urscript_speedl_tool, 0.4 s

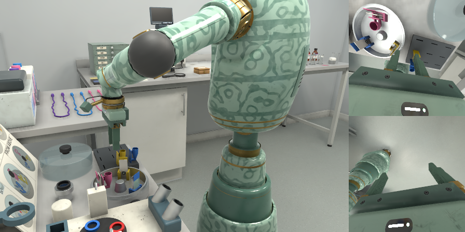R 351 193 1578, 0 100 0, 41 0 91, 110. L -188 362 775, -3 100 -2, -44 0 90, 38. Base. Camera 483, 0 33 94, 100 -1 0

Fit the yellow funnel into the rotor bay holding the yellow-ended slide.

speedl(in_tool([0.000, 0.000, 0.000, 0.00, 0.00, 0.00]), a=5) # right
rq_move(0) # right
speedl(in_tool([-0.059, 0.090, 0.075, 0.00, 0.01, 0.03]), a=5) # left
rq_move(168) # left
set_base([0.000, 0.000, 0.000])
